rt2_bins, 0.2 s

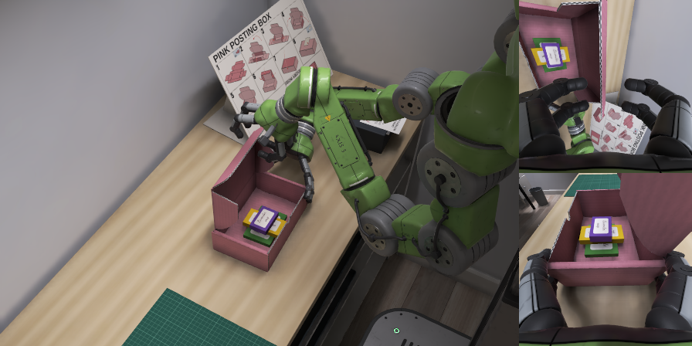R 518 -7 51, -6 88 -47, 100 7 0, 126, tips 19 -80 142, 18 81 141, -18 82 141, -18 -81 142. L 545 79 279, 55 3 -83, 83 4 55, 47, tips 18 32 131, 18 -31 130, -18 -32 130, -18 32 130. Base. Camera 13 943 1287, 34 -58 -74, -86 -51 0

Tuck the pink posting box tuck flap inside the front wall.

0 128 128 128 128 128 128 0 128 128 128 128 128 128 128 128 128 128 128 128 144 129 141 128 115 127 160 128 128 128 128 128 128 128 128 128 128 128 128 128 128 128
